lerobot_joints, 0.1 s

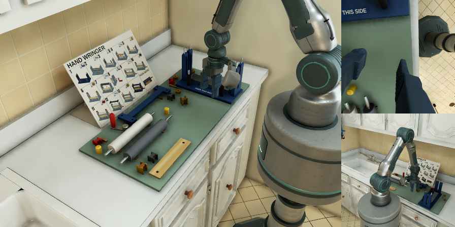R joints 31 31 130 1 20 -79, 369 -206 114, -2 2 -100, -73 69 3, 59. Torso joints 330. Base. Camera 290 936 852, 18 -78 -60, -98 -22 -2
{"j1.pos": 31.5, "j2.pos": 31.4, "j3.pos": 130.1, "j4.pos": 0.9, "j5.pos": 19.9, "j6.pos": -79.1, "grip.pos": 65, "t1.pos": 330.2, "forward.pos": 0.0, "left.pos": 0.0, "turn_left.pos": 0.0}

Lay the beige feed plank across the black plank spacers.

{"j1.pos": 24.3, "j2.pos": 31.6, "j3.pos": 131.5, "j4.pos": 3.2, "j5.pos": 18.8, "j6.pos": -77.6, "grip.pos": 65, "t1.pos": 330.2, "forward.pos": 0.2, "left.pos": 0.1, "turn_left.pos": 0.0}
